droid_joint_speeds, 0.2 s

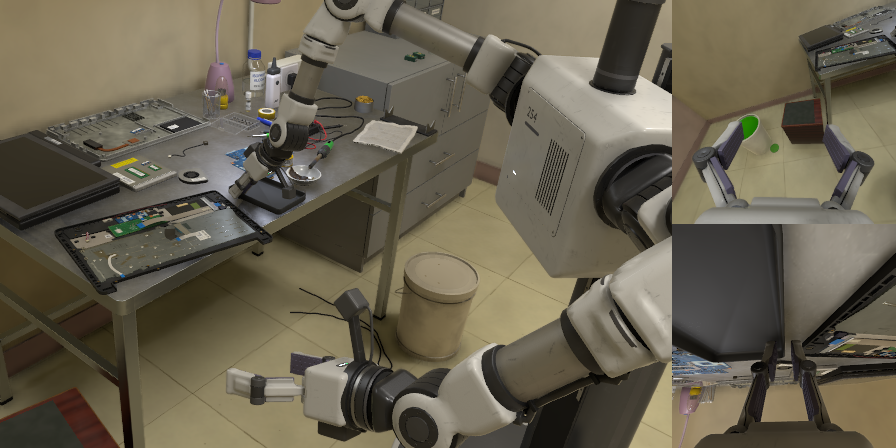R joints 114 31 100 33 29 -24, 589 -507 775, 46 -36 -81, 66 75 4, 18. L joints 139 51 113 86 -35 -9, 590 330 986, 70 -64 -32, -71 -61 -35, 96. Torso joints 631. Camera 642 886 1511, -18 -85 -50, -98 15 10

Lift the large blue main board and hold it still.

[0.08, 0.03, 0.05, 0.06, 0.01, -0.09, 0.81, 0.00, 0.00, 0.00, 0.00, 0.00, 0.00, 0.00, 0.000]
